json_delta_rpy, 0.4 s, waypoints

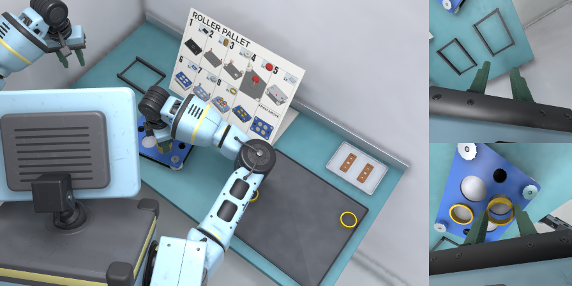R 495 -95 75, 0 0 -100, -88 -47 0, 46. L 627 180 251, 0 0 -100, -29 96 0, 36. Base. Camera -142 -366 1231, 49 9 -87, 14 -99 -2

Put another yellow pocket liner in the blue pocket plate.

{"right": {"position": {"x": -0.1, "y": 0.0, "z": -9.5}, "grip": 0.33}, "left": {"position": {"x": -0.1, "y": 0.1, "z": 0.2}}}
